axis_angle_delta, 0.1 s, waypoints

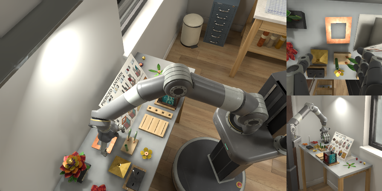R 694 -132 1006, -3 -1 -100, -60 -80 2, 136, tips 0 -81 176, 30 79 178, 0 78 178, -30 78 179. Base. Camera 589 357 2154, -10 -54 -84, -97 22 -3

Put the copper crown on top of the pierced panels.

position: 4.3 1.1 -3.0; rotation: 0.01 -0.36 0.93 3.0; gripper: 13.6; thumb: 0.0 -0.1 0.0; index: 0.0 0.0 0.0; middle: 0.0 0.0 0.0; ring: 0.0 0.0 0.0
base: 0.0 0.0 0.0
